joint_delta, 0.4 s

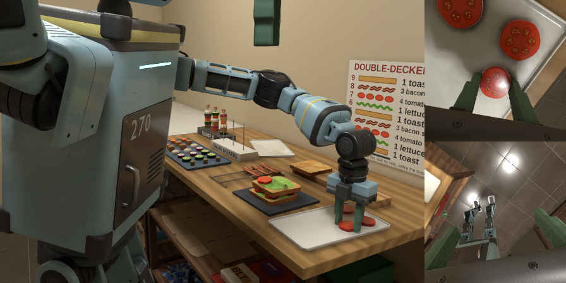R joints -11 142 48 102 -41 92 -135, 359 -240 467, 0 0 -100, 0 -100 0, 110. L joints 89 25 -103 70 87 -70 99, 538 178 17, 0 0 -100, 79 -61 0, 41. Torso joints 509. Base. Camera 403 -729 457, -23 94 -25, 97 23 0

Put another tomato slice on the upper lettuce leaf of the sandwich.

R501500500501500500501500 L518523506540501483504498 B500500500
